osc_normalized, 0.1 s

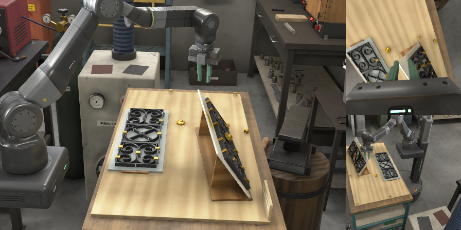R 643 350 229, 3 12 -99, 95 -32 -1, 23. Base. Camera 577 -1251 858, -3 90 -44, 100 4 3

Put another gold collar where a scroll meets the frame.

[0.120, -0.015, -0.078, 0.018, -0.010, -0.072, 0.59, 0.000, 0.000, 0.000]
